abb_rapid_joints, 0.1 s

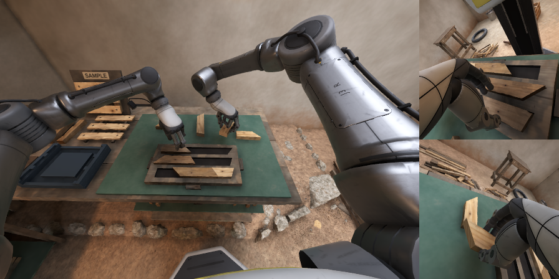R joints 104 34 -117 66 -64 100 -13, 626 -174 90, 0 -1 -100, -61 -80 0, 34, tips 14 25 134, 26 75 135, 6 75 135, -11 46 60. L joints 77 43 -64 95 124 -87 -76, 560 69 96, -1 0 -100, 80 59 -1, 51, tips 13 -17 134, 25 -84 135, 7 -84 136, -11 -43 71. Torso joints 643. Base. Head -9 45. Camera 137 -13 523, 69 -11 -71, -16 -99 0
T_ROB_R: MoveAbsJ [103.7,34.3,-117.1,65.8,-63.7,100.0,-13.3], vmax, fine, tool0;
T_ROB_R: g_MoveTo 33.7;
T_ROB_R: Set_thumb [14.4,25.0,133.8];
T_ROB_R: Set_index [25.6,74.7,135.5];
T_ROB_R: Set_middle [6.3,75.2,135.0];
T_ROB_R: Set_ring [-10.8,46.2,60.2];
T_ROB_L: MoveAbsJ [77.4,43.3,-63.5,95.2,123.5,-87.3,-76.1], vmax, fine, tool0;
T_ROB_L: g_MoveTo 51.0;
T_ROB_L: Set_thumb [13.1,-17.1,133.8];
T_ROB_L: Set_index [25.3,-84.4,135.5];
T_ROB_L: Set_middle [7.1,-84.2,135.5];
T_ROB_L: Set_ring [-10.7,-43.5,71.4];
Set_torso [643.2];
Set_base [0.0,0.0,0.0];
Set_head [-9.2,45.3];

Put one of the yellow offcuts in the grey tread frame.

T_ROB_R: MoveAbsJ [103.4,31.5,-115.5,66.6,-56.3,100.2,-0.5], vmax, fine, tool0;
T_ROB_R: g_MoveTo 19.1;
T_ROB_R: Set_thumb [16.4,60.0,120.8];
T_ROB_R: Set_index [23.8,56.0,130.2];
T_ROB_R: Set_middle [6.1,59.0,129.1];
T_ROB_R: Set_ring [-10.7,45.8,60.5];
T_ROB_L: MoveAbsJ [76.7,46.6,-62.6,91.5,121.9,-82.2,-69.4], vmax, fine, tool0;
T_ROB_L: g_MoveTo 51.2;
T_ROB_L: Set_thumb [12.7,-17.8,133.8];
T_ROB_L: Set_index [26.1,-84.5,135.5];
T_ROB_L: Set_middle [7.0,-84.2,135.5];
T_ROB_L: Set_ring [-10.7,-43.5,71.5];
Set_base [0.1,0.2,0.0];
